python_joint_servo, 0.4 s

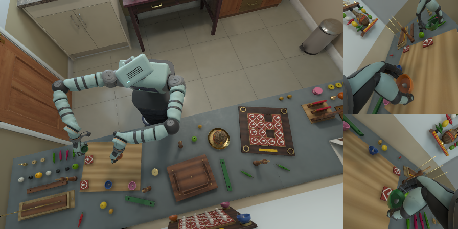R joints 104 90 -85 107 90 -67 75, 612 -338 117, 0 0 -100, 99 -12 0, 43, tips 13 8 105, 20 63 106, 5 64 105. L joints 118 33 -81 82 95 -72 70, 617 -84 142, 1 0 -100, -86 52 -1, 43, tips 13 -10 104, 20 -66 105, 5 -67 105. Torso joints 110. Base. Camera 665 338 1182, -33 -11 -94, -15 99 -7
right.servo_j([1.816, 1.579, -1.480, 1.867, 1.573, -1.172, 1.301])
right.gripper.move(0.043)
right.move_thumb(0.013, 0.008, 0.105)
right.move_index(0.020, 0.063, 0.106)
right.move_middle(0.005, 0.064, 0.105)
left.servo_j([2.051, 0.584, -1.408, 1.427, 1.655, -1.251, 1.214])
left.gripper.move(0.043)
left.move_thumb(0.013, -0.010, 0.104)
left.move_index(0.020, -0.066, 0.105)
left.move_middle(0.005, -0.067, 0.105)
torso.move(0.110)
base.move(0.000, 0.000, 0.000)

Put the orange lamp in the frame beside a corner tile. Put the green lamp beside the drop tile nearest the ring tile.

right.servo_j([1.844, 1.544, -1.472, 1.834, 1.602, -1.226, 1.337])
right.gripper.move(0.028)
right.move_thumb(0.013, 0.016, 0.105)
right.move_index(0.020, 0.059, 0.105)
right.move_middle(0.005, 0.058, 0.104)
left.servo_j([2.158, 0.738, -1.356, 1.566, 1.832, -1.382, 1.251])
left.gripper.move(0.029)
left.move_thumb(0.013, -0.018, 0.104)
left.move_index(0.020, -0.063, 0.105)
left.move_middle(0.005, -0.062, 0.104)
